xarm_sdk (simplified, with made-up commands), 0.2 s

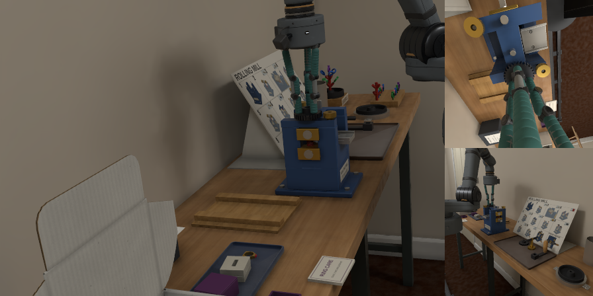R 441 158 213, 0 0 -100, -87 -49 0, 24. Base. Camera 82 1393 511, 41 -87 -28, -91 -39 -12
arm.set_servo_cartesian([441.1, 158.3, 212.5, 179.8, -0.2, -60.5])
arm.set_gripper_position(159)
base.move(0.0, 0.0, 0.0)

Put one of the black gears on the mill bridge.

arm.set_servo_cartesian([440.5, 157.5, 207.6, 179.7, -0.1, -60.5])
arm.set_gripper_position(96)
